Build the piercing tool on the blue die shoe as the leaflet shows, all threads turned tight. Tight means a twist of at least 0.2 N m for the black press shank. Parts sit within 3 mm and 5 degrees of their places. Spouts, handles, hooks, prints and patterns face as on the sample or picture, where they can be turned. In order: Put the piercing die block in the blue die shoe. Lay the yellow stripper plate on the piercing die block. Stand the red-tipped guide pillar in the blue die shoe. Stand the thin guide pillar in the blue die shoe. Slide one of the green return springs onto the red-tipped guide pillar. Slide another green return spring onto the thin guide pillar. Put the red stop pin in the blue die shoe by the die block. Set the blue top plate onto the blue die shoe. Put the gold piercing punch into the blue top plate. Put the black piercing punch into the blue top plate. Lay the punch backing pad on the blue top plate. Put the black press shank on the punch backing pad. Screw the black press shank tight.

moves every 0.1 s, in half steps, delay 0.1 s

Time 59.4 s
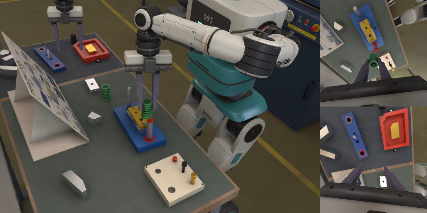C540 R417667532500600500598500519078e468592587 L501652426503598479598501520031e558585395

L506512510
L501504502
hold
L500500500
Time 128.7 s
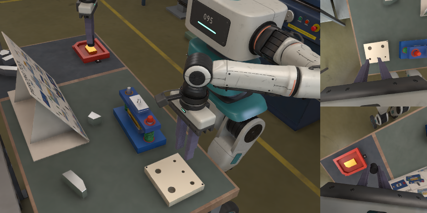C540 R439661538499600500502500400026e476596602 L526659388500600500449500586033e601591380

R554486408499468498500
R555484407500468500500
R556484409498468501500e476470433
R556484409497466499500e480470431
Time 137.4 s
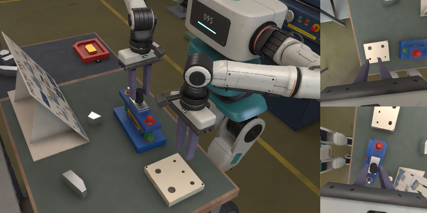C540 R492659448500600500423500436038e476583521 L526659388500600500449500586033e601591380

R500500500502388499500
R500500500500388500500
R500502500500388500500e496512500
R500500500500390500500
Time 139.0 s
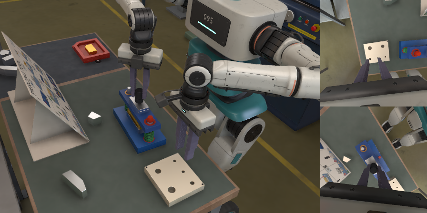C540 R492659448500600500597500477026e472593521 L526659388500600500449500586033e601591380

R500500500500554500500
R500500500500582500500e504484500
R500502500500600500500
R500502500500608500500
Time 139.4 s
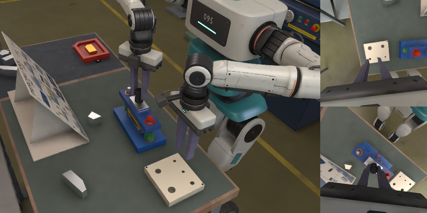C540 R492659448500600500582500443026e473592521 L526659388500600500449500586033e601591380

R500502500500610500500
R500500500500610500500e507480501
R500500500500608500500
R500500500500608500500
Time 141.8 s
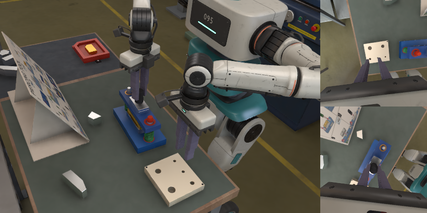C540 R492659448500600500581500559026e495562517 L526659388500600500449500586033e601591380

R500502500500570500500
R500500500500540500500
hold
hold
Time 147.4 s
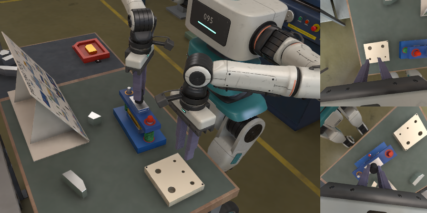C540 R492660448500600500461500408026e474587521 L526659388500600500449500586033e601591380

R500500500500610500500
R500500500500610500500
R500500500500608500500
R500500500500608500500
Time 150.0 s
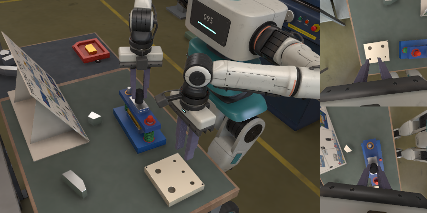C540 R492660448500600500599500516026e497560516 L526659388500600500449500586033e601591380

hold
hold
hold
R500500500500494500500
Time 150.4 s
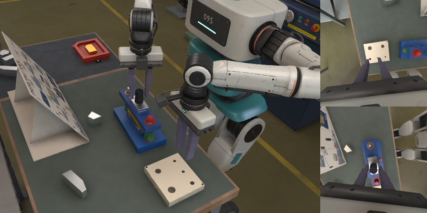C540 R492660448500600500599500516038e497560516 L526659388500600500449500586033e601591380

R500500500500472500500
R500500500500446500500
R500500500500418500500
R500500500500400500500
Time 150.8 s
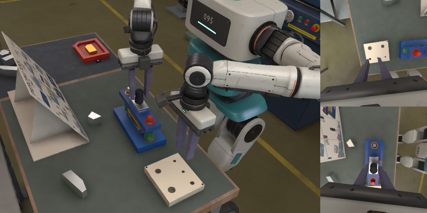C540 R492660448500600500585500552038e493563517 L526659388500600500449500586033e601591380

R500500500500392500500
R500500500500390500500e474522508
R500500500500390500500
R500500500500390500500
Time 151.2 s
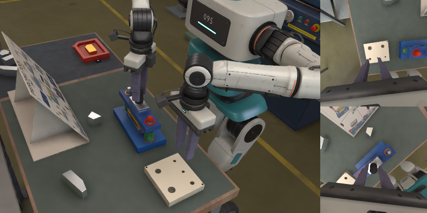C540 R492660448500600500530500595038e488567519 L526660388500600500449500586033e601591380

R500500500500390500500
R500500500500392500500
R500500500500392500500
R500500500500390500500
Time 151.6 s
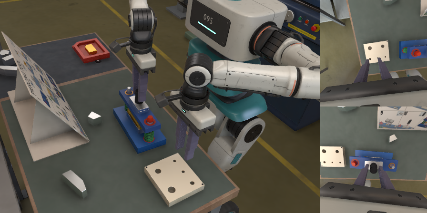C540 R492660448500600500442500581038e481574520 L526659388500600500449500586033e601591380

R500500500500390500500e484520504
R500500500500390500500
R500500500500390500500
R500502500500390500500
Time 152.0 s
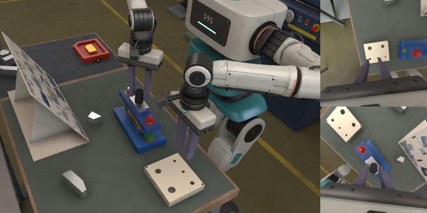C540 R492660448500600500401500511038e478579521 L526659388500600500449500586033e601591380

R500502500499390498500
R500500500500390500500
R500500500500390500500e493516499
R502500499500390500500
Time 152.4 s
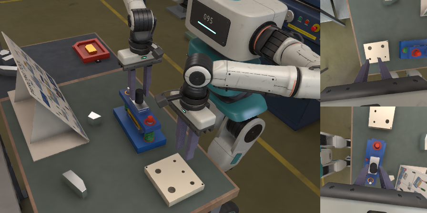C540 R492660448500600500425500434038e475584521 L526659388500600500449500586033e601591380

R500500500500392500500
R500500500500392500500
R500500500500390500500
R500500500500390500500
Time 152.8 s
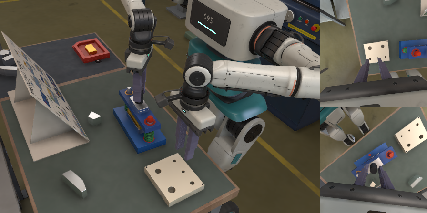C540 R492660448500600500497500400038e473589521 L526659388500600500449500586033e601591380

R498500501500390500500e497510499
R500500500500390500500
R500500500501390502500
R500502500501394502500
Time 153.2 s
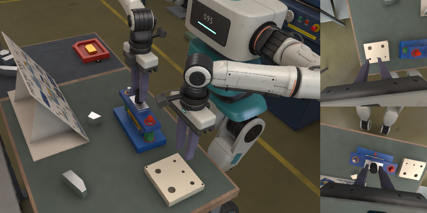C540 R492660448500600500564500423038e473591521 L526659388500600500449500586033e601591380

R500500500500408500500
R501500502500428500462
R500500500500460500500
hold
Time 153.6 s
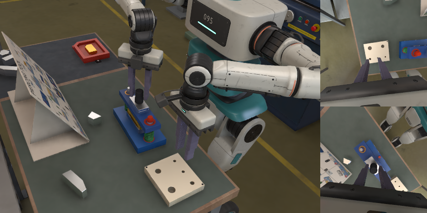C540 R492660448500600500597500476038e472594521 L526659388500600500449500586033e601591380

hold
hold
hold
R500500500500504500500
R500500500500528500500
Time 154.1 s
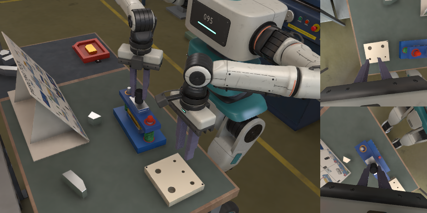C540 R492660448500600500597500476026e472594521 L526659388500600500449500586033e601591380

R500500500500556500500
R500500500500582500500e504482503
R500500500500600500500
R500500500500608500500
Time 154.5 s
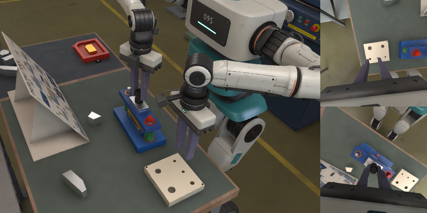C540 R492660448500600500575500434026e472592521 L526659388500600500449500586033e601591380

R500500500500608500500
R500500500500608500500
R500500500500610500500
R500500500500610500500
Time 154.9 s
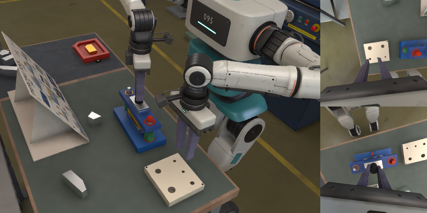C540 R492660448500600500503500400026e473589521 L526659388500600500449500586033e601591380

R500500500500610500500e508478502
R500500500500610500500
R500500500500610500500
R500500500500608500500
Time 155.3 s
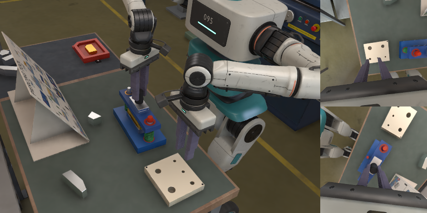C540 R492660448500600500428500430026e475585521 L526659388500600500449500586033e601591380

R500500500500608500500e510476501
R500500500500610500500
R500500500500610500500
R500500500500610500500
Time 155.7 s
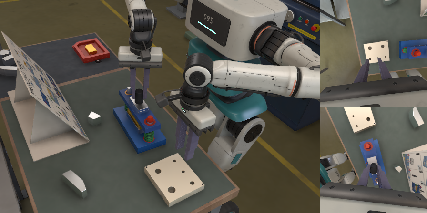C540 R492660448500600500400500505026e477581521 L526659388500600500449500586033e601591380

R500500500500610500500e516472500
R500500500500608500500
R500500500500608500500
R500500500500610500500
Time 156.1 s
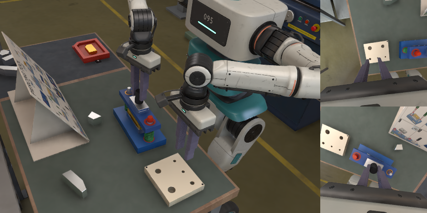C540 R492660448500600500444500583026e481574520 L526659388500600500449500586033e601591380

R500500500500610500500
R500500500500610500500
R500500500500610500500e528470493
R500500500500608500500
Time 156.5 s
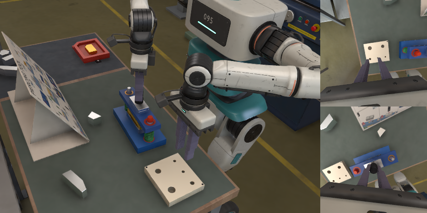C540 R492660448500600500523500597026e486568519 L526659388500600500449500586033e601591380

R500500500500608500500
R500500500500610500500
R500500500500606500500
R500500500500590500500
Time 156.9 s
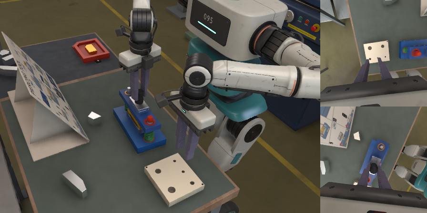C540 R492660448500600500582500558026e491564518 L526659388500600500449500586033e601591380

R500500500500570500500
R500500500500540500500
hold
hold
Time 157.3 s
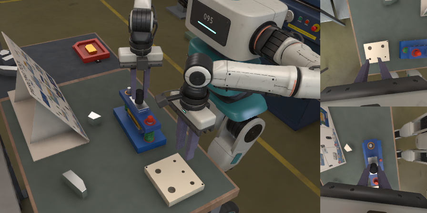C540 R492660448500600500598500519026e496561517 L526659388500600500449500586033e601591380

R500500500500500500512
hold
hold
hold
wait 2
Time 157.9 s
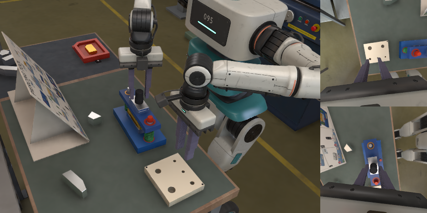C540 R492660448500600500598500518038e496561517 L526659388500600500449500586033e601591380

R500500500500496500500
R500500500500472500500
R500500500500446500500
R500500500500420500500
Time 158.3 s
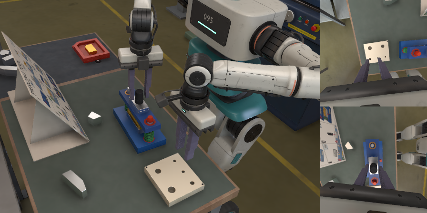C540 R492660448500600500595500532038e495561517 L526659388500600500449500586033e601591380

R500500500500402500500
R500500500500394500500
R500500500500394500500
R500500500500394500500
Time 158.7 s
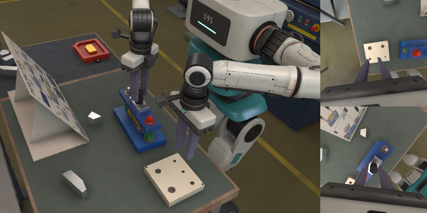C540 R492660448500600500548500587038e488566519 L526659388500600500449500586033e601591380

R500500500500394500500
R500500500500392500500
R500500500498392501500e482520505
R500500500498394501500
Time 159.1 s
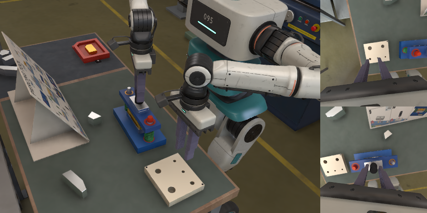C540 R492660448500600500461500592038e482573520 L526660388500600500449500586033e601591380

R500500500500394500500
R500500500500394500500
R500500500500392500500
R501500502500392500500
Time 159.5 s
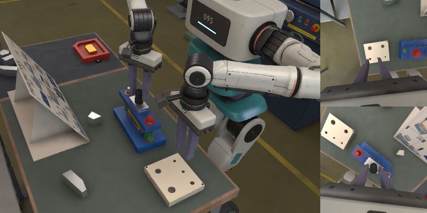C540 R492660448500600499406500535038e478579521 L526659388500600500449500586033e601591380

R500500500500394500500
R500502500500394500500e492518498
R500500500500392500500
R500500500500392500500
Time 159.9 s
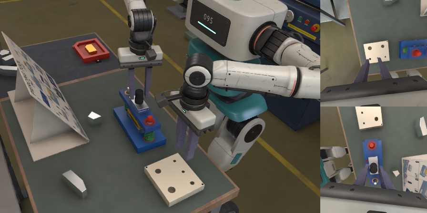C540 R492660448500600500406500466038e476582521 L526659388500600500449500586033e601591380

R500500500500394500500
R500502500500394500500
R500500500500396500500
R500500500500410500500e497508499
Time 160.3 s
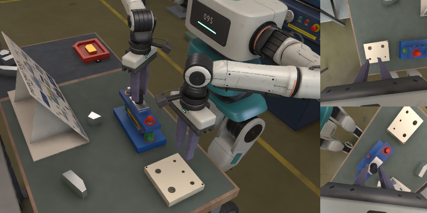C540 R492660448500600500468500405038e474588521 L526659388500600500449500586033e601591380

R500500500500432500462
R500500500501462502500
hold
R500500500500498500500
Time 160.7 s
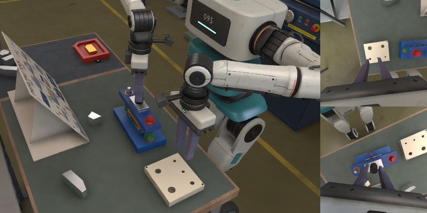C540 R492660448500600500500500400026e474589521 L526659388500600500449500586033e601591380

hold
hold
R500500500500506500500
R500500500500528500500
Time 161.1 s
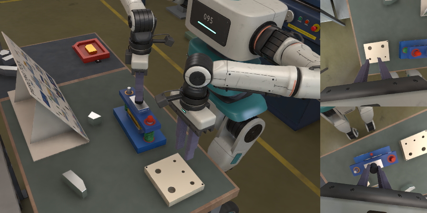C540 R492660448500600500499500400026e474589521 L526659388500600500449500586033e601591380

R500500500500554500500
R500500500500578500500
R500500500500596500500
R500500500500606500500
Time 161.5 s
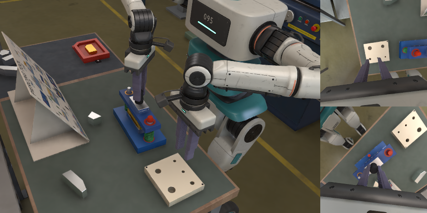C540 R492660448500600500455500411026e474587521 L526659388500600500449500586033e601591380

R500500500500608500500e510476501
R500500500500606500500
R500500500500606500500
R500500500500606500500
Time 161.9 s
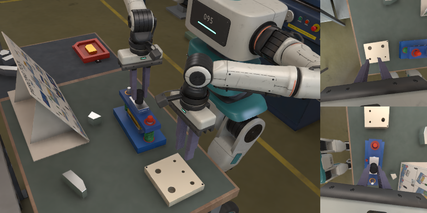C540 R492660448500600500405500470026e476583521 L526659388500600500449500586033e601591380

R500500500500606500500
R500500500500608500500
R500500500500608500500e516472500
R500500500500606500500
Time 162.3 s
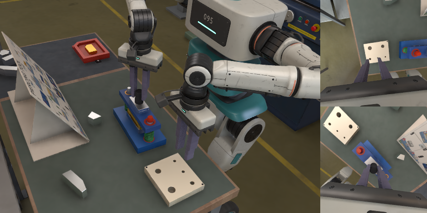C540 R492660448500600500413500549026e478579521 L526659388500600500449500586033e601591380

R500500500500606500500
R500500500500608500500
R498500501500610500500
R498500501498610501500
